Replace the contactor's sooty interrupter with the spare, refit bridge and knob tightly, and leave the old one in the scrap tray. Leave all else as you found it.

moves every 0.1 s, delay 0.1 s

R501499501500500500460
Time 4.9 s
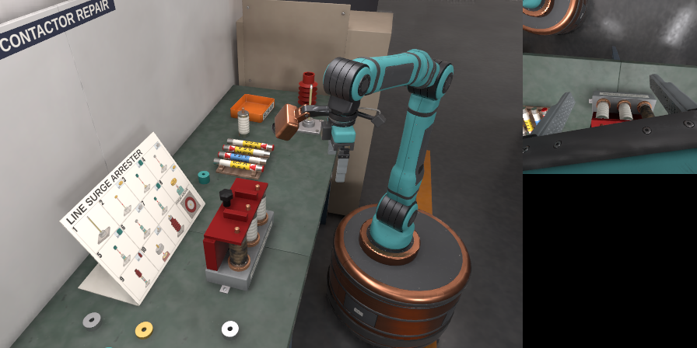C537 R546645451500600500502500400110

R497498501500500501460
R491497501499501502460
R479496501497503504473
R466496501494505508500
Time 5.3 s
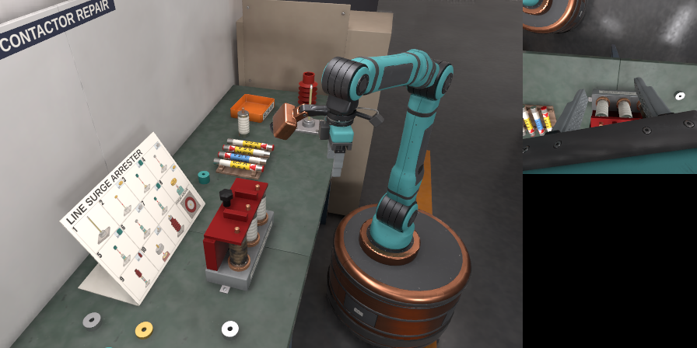C537 R544645451499600500502500400060

R455497500491507511500
R449498500489508513500
R444501501490509512500
R440503501492510510500
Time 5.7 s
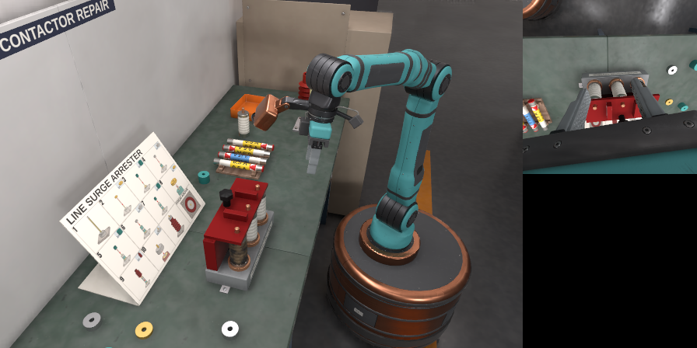C537 R527644451486598489494488401060

R438506502497511507500
R438507503502512505500
R441509503505512504500
R445510503505510504500
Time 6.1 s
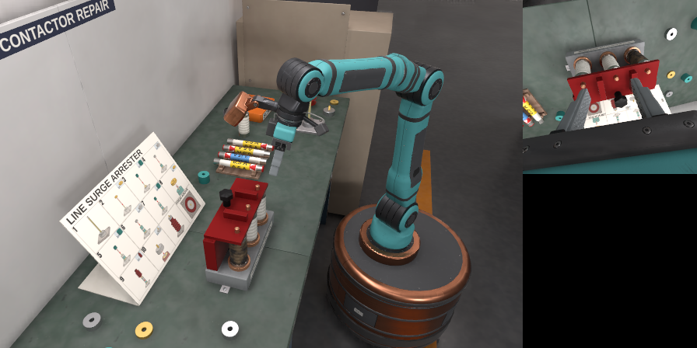C537 R504647451476597490481485403060

R456509503503507504500
R470507502502505503500
R484504501
R494501501500501502500
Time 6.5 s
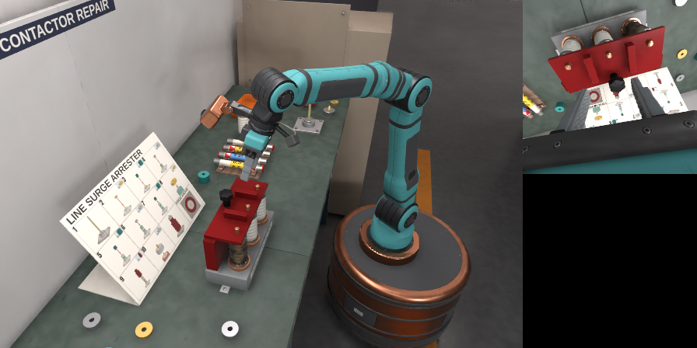C537 R489651452472596496473488404060

hold
hold
R501498501500500500500
hold
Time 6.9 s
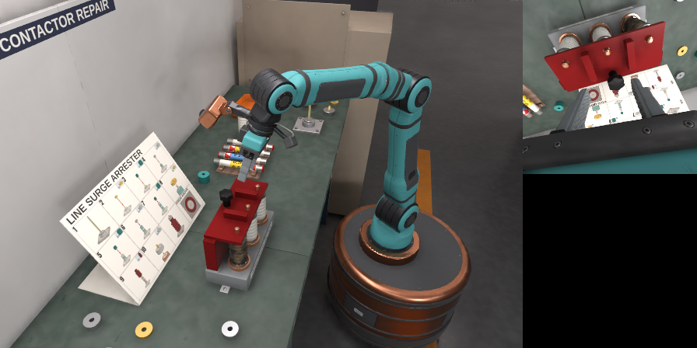C537 R488651452471596496473488405060

R501499501500500500492
R498500501500500499500
R494503501500500498500
R485509501501500494500
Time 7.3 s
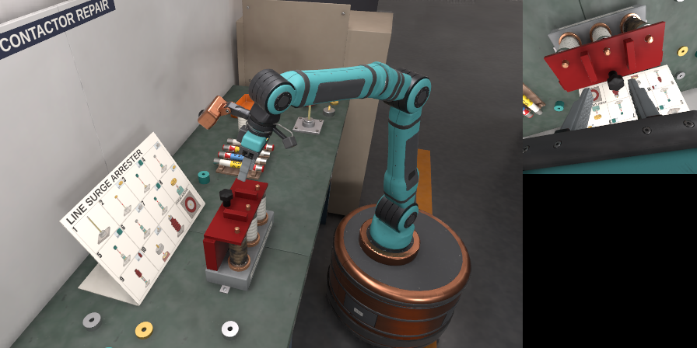C537 R488651452472596496473488405052

R477514501501500489500
R473521501502501485500
R473528501502501482500
R480531502502501484500
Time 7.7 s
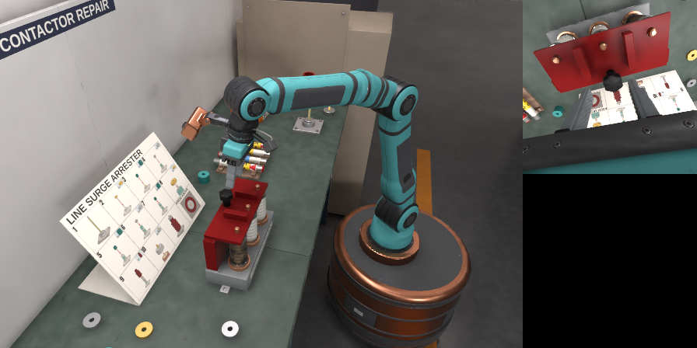C537 R478659451489599498470495405052

R488532502502500488500
R496527502501500493500
R500521502
R501512501
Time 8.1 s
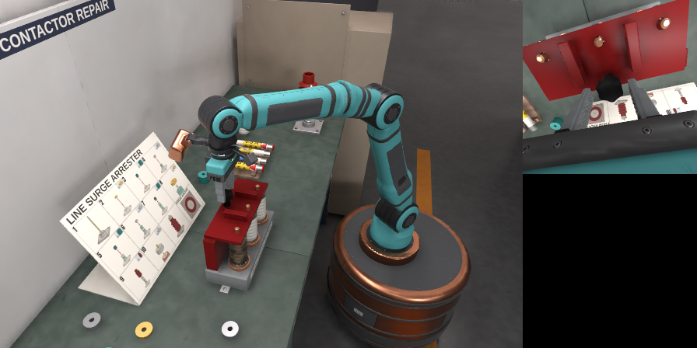C537 R474669452500600500470500405052

R501505501
hold
R501499501
hold
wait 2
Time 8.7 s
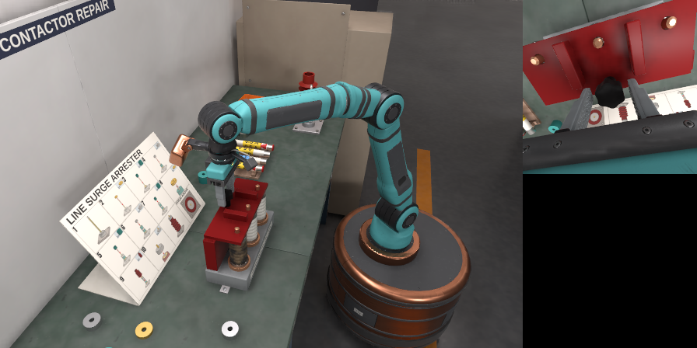C537 R474672452500600500470500405052

hold
R502497502
hold
hold
R501498501
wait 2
R501498501500500500494
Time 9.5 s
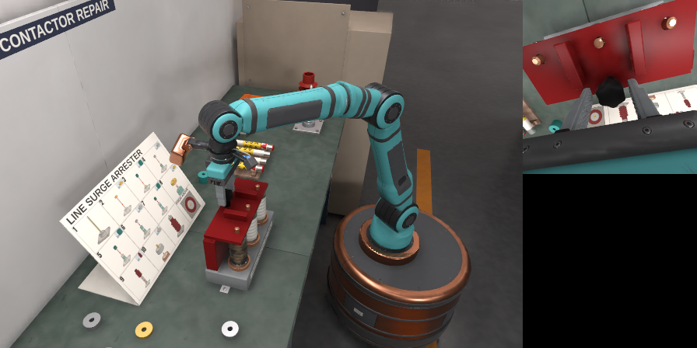C537 R474671452500600500470500405052

R501498500500500500460
R500498500500500500460
R501498501500500500490
R501498501500500500490
R501498501500498500490
R501498501500489500500
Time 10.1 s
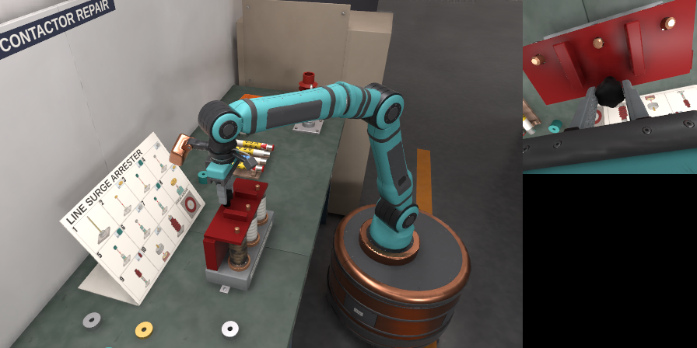C537 R474671452500600500470500405037

R501498501500476500500
R501498501500460500500
R501498501500447500500
R501498501500440500500
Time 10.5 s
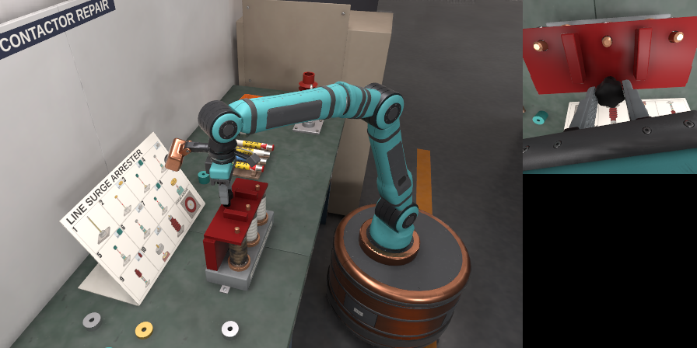C537 R474671452500600500496500400037

R501498501500438500500
R501498501500438500500
R501498501499439500500
R501498501499439500500
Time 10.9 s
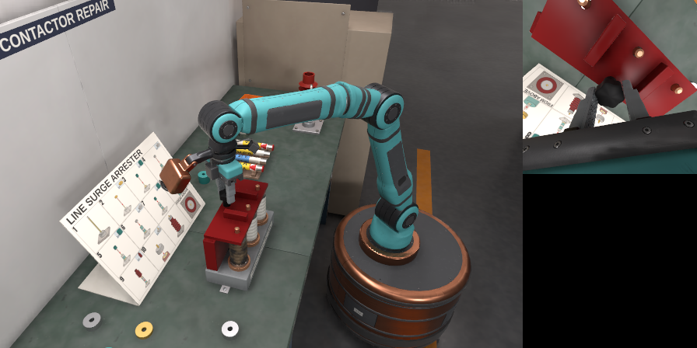C537 R474671452500600500567500426037

R501498501499438500500
R501498501499438500500
R501498501499438500500
R501498501499438500500
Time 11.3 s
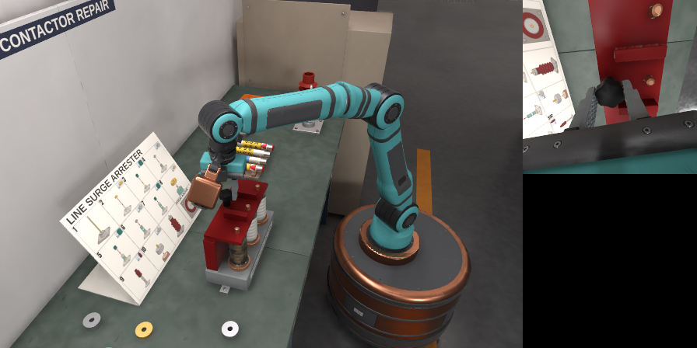C537 R474671452500600500600500505037

R501498501500438500500
R501498501500438500500
R502498501500438500500
R502498501500438500500
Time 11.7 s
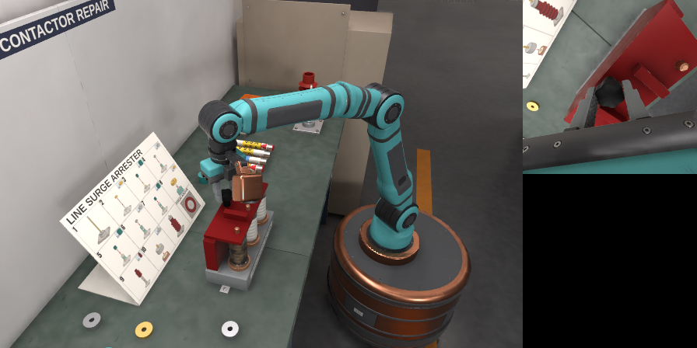C537 R474671452500600500566500575037

R502498501500439499500
R502498501500439499500
R502498501500442499500
R502498501500460499500
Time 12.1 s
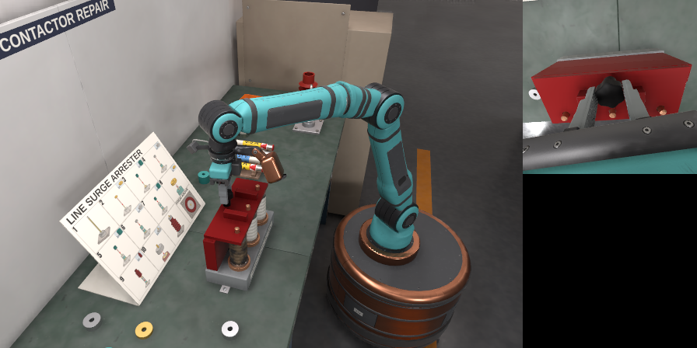C537 R474671452500600500494500600037

R502498501500481499500
hold
R502498501500499500500
hold
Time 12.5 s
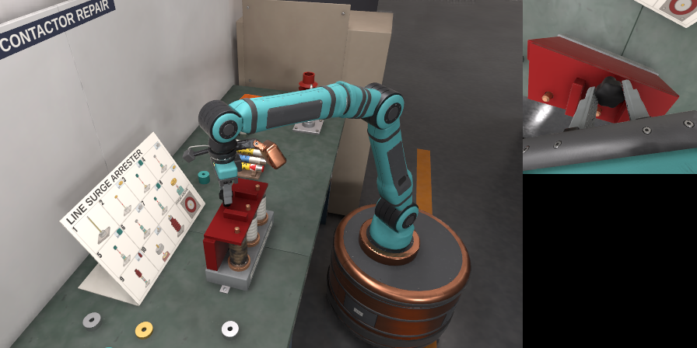C537 R474671452500600500469500595037

hold
R501498501
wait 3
R502498501500512500512
R502498501500526499500
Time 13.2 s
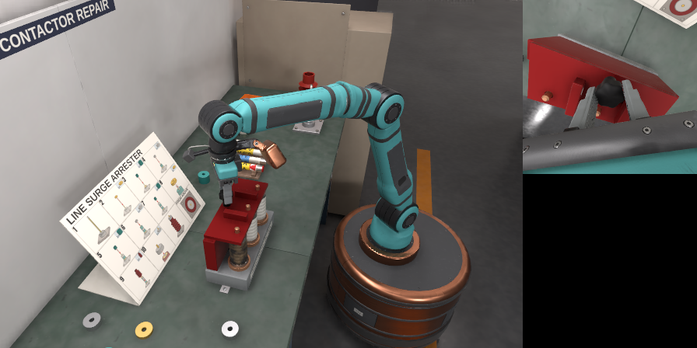C537 R474671452500600500469500595038

R502498501500543499500
R501499501500555500500
R501499502500563500500
R501499502500565500500
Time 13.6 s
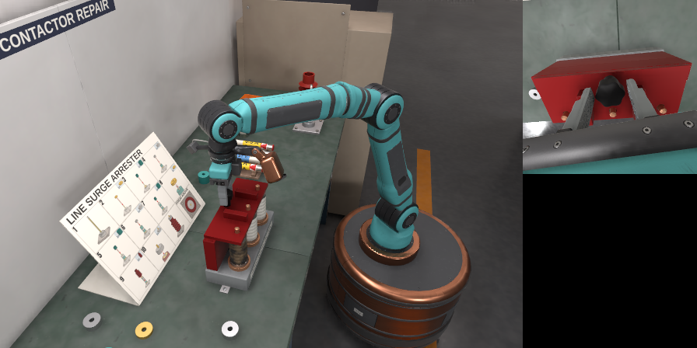C537 R474671452500600500524500597049

R501498502500565500500
R501498501500565500500
R501498501500566501500
R501499501500566501500
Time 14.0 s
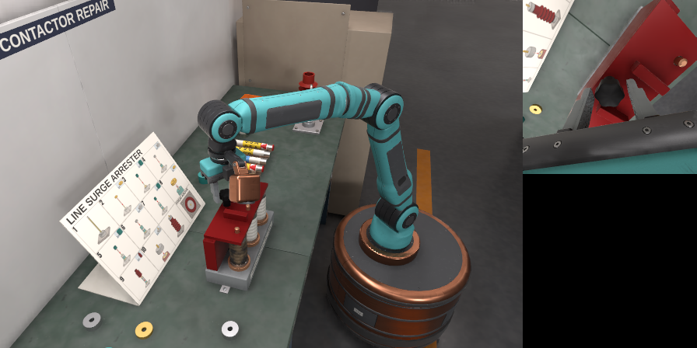C537 R474671452501600500588499547049

R501499501500565501500
R501499501499565501500
R501498501500565501500
R502498501500565500500
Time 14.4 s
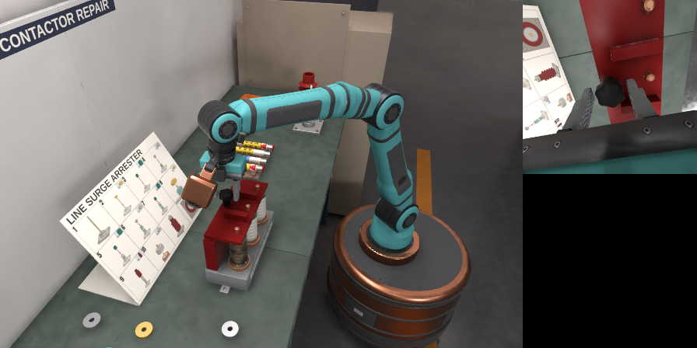C537 R474671452500600500590500456049

R501498501500565500500
R501499501500565500500
R501498501500566501500
R501498501500566501500
